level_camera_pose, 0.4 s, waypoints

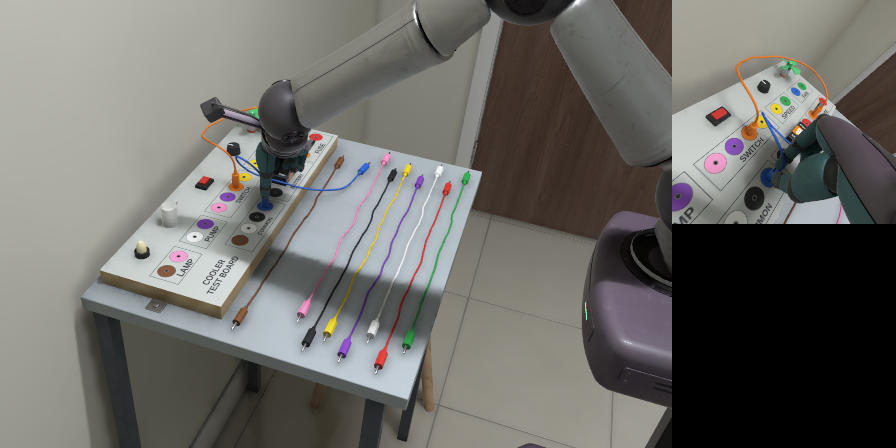R -68 650 927, -14 99 1, 7 0 100, 0, tips 15 38 125, 16 55 126, 7 44 66, -10 41 59, -21 41 53. Base. Camera 1534, 4 61 79, 100 -7 0
R483662482486599501507500600000t500500500i500500500m500500500r500500500l500500500 B500500500

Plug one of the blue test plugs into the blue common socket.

R483663482486599501507500600008t501493499i499509500m500499509r500499507l500499506
